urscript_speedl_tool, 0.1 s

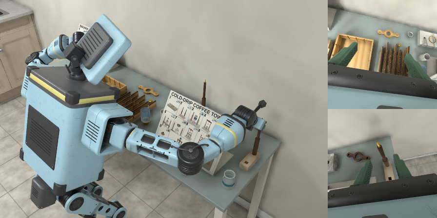R 415 923 1066, 49 68 54, 73 0 -68, 50. L -377 839 1621, 48 72 49, 72 0 -70, 110. Base. Camera 1207, -2 61 79, 100 3 0

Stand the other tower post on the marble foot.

speedl(in_tool([-0.003, 0.000, 0.027, 0.00, 0.00, 0.00]), a=5) # right
rq_move(139) # right
speedl(in_tool([0.000, 0.000, 0.000, 0.00, 0.00, 0.00]), a=5) # left
rq_move(0) # left
set_base([0.000, 0.000, 0.00])
